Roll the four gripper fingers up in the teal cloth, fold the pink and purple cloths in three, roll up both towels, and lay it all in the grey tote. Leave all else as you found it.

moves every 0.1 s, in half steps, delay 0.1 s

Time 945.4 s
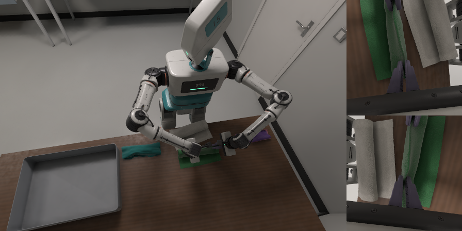C560 R545760334512593536520533408008e472670336 L581759342475593528481467592007e648674374

R504496483524502502500 L504498483525498506500
R503496480524502502500 L505498481521498507500
R503500478522502502500 L503500478519498507500
R506502477520502501500 L506504477519498507500
R504506474520502503500 L506506475517498506500
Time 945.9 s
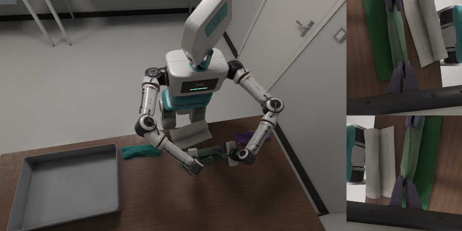C560 R546759328511583555518552417008e481680334 L582759337468583546483447583006e639683368

R505510472518502502500 L506508475515500506500
R506512475514502501500 L504512474514500503500
R504512474508502500500 L504514474510498502500
R503512478504502499500 L506514477
R502514482 L505512479
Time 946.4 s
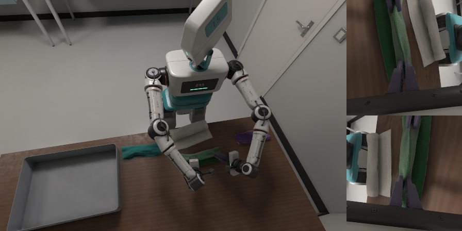C560 R547762322512576564516562423008e495690336 L583762330464576554484438577006e627691363

R502514482 L505514481500498500500
R502514484500502500500 L504514483500498502500
R503514486499502498500 L504514484497498503500
R501514490497502497500 L503514486496498501500
R500508494497502497500 L502510490
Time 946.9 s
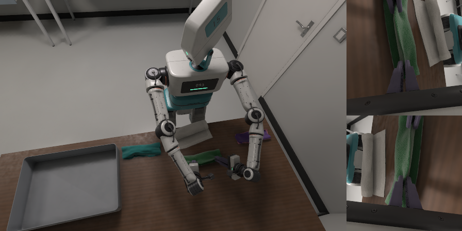C560 R548766318514577563516561422008e502695338 L584766325461576552484439577006e620694362

L501504496498500500500
R500500498
hold
R500502498
R501504494498500500500 L501504496498500500500
